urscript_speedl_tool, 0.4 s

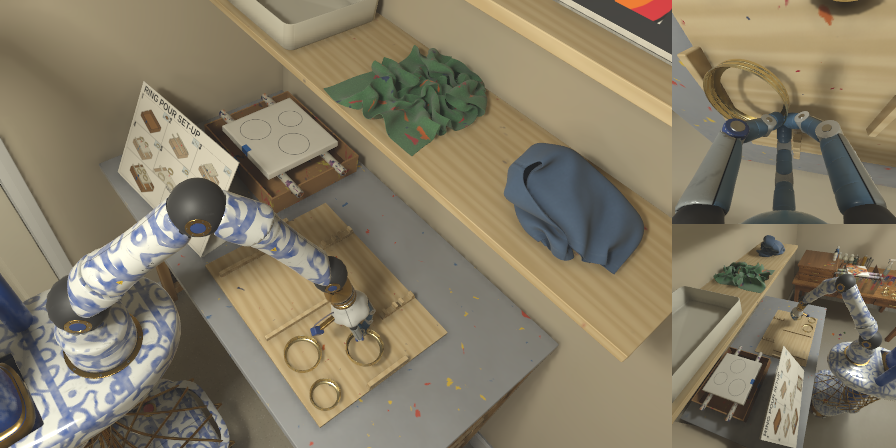R 148 1124 592, 37 93 2, -8 1 100, 0, tips 0 -9 146, 6 4 146, -6 4 146. Base. Camera 1185, 6 78 63, 100 -8 0

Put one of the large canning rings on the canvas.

speedl(in_tool([-0.025, 0.034, -0.064, -0.02, 0.00, -0.04]), a=5)
rq_move(255)
set_thumb([0.000, 0.000, 0.000])
set_index([0.000, 0.000, 0.000])
set_middle([0.000, 0.000, 0.000])
set_base([0.000, 0.000, 0.000])
